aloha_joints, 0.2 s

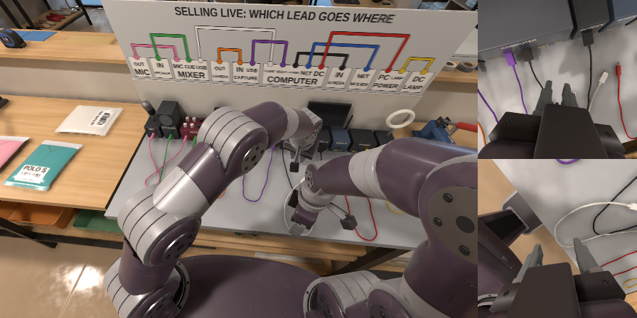R joints -15 -9 19 138 1 32 -52, 263 -135 77, 0 1 -100, 92 -40 0, 63. L joints -39 31 23 69 -8 37 20, 498 -146 75, 31 -14 -94, -42 -91 0, 22. Torso joints 642. Base. Camera 16 7 651, 61 7 -79, 11 -99 0
[-0.687, 0.541, 0.407, 1.204, -0.139, 0.654, 0.352, 0.24, -0.257, -0.154, 0.326, 2.414, 0.009, 0.550, -0.911, 0.67, 0.642, 0.000, 0.000, 0.000]

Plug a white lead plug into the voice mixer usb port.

[-0.687, 0.541, 0.407, 1.204, -0.139, 0.654, 0.353, 0.24, -0.258, -0.163, 0.309, 2.408, 0.009, 0.587, -0.911, 0.67, 0.642, 0.000, 0.000, 0.000]
